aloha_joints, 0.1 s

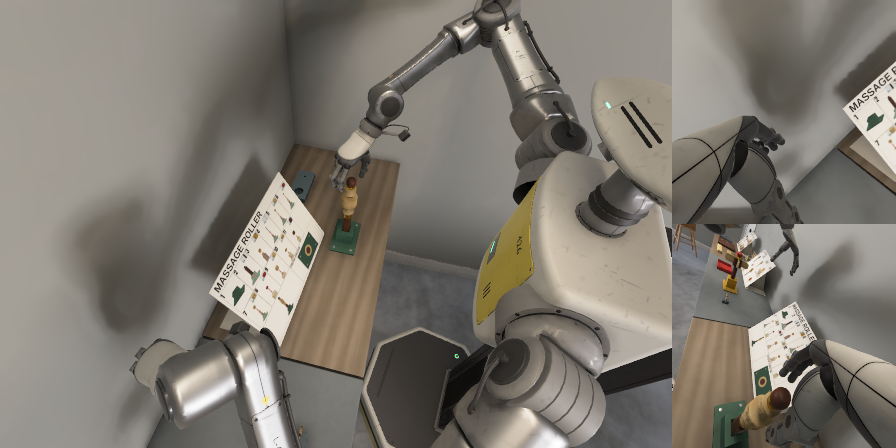R joints 96 82 -117 115 -60 22 146, 510 -219 291, 0 0 -100, 49 87 0, 68, tips 12 9 134, 26 93 136, 7 93 136, -11 43 71. L joints 23 53 -2 126 48 -98 36, 582 398 340, 0 0 -100, -100 0 0, 104, tips 9 10 133, 25 -112 135, 7 -113 135, -11 -113 131. Torso joints 839. Base. Camera 302 432 982, 21 -56 -80, -91 -40 4
[0.402, 0.931, -0.041, 2.205, 0.832, -1.706, 0.622, 1.00, 0.009, 0.010, 0.133, 0.025, -0.112, 0.135, 0.007, -0.113, 0.135, -0.011, -0.113, 0.131, 1.674, 1.424, -2.039, 2.010, -1.056, 0.389, 2.546, 0.66, 0.012, 0.009, 0.134, 0.026, 0.093, 0.136, 0.007, 0.093, 0.136, -0.011, 0.043, 0.071, 0.839, 0.000, 0.000, 0.000]

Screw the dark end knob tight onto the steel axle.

[0.401, 0.931, -0.040, 2.206, 0.832, -1.706, 0.622, 1.00, 0.009, 0.010, 0.133, 0.025, -0.112, 0.135, 0.007, -0.113, 0.135, -0.011, -0.113, 0.131, 1.704, 1.442, -2.031, 2.019, -1.047, 0.421, 2.555, 0.66, 0.011, 0.008, 0.134, 0.026, 0.093, 0.136, 0.007, 0.093, 0.136, -0.011, 0.043, 0.071, 0.839, 0.000, 0.000, 0.000]
